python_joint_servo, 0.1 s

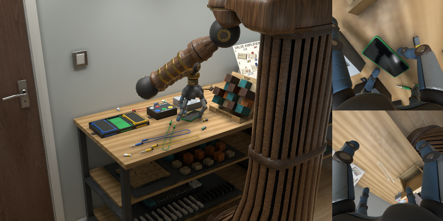R joints 100 83 -88 134 86 -96 -57, 411 -497 283, 0 0 -100, 0 100 0, 195, tips 0 -110 179, 109 0 179, 0 109 179, -109 0 179. L joints 45 53 -105 114 50 -94 93, 512 72 21, 0 0 -100, -94 -35 0, 80, tips 0 50 179, 146 0 158, 0 -50 179, -144 0 160. Torso joints 405. Base. Camera -1158 1356 938, 77 -51 -39, -55 -83 -1
right.servo_j([1.751, 1.441, -1.545, 2.335, 1.493, -1.679, -0.993])
right.gripper.move(0.195)
right.move_thumb(0.000, -0.110, 0.179)
right.move_index(0.109, 0.000, 0.179)
right.move_middle(0.000, 0.109, 0.179)
right.move_ring(-0.109, 0.000, 0.179)
left.servo_j([0.786, 0.918, -1.824, 1.995, 0.876, -1.637, 1.625])
left.gripper.move(0.080)
left.move_thumb(0.000, 0.050, 0.179)
left.move_index(0.146, 0.000, 0.158)
left.move_middle(0.000, -0.050, 0.179)
left.move_ring(-0.144, 0.000, 0.160)
torso.move(0.405)
base.move(0.000, 0.000, 0.000)

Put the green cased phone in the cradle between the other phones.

left.servo_j([0.788, 0.913, -1.829, 1.987, 0.869, -1.629, 1.620])
left.move_thumb(0.000, 0.049, 0.179)
left.move_index(0.146, 0.000, 0.157)
left.move_ring(-0.147, 0.000, 0.157)
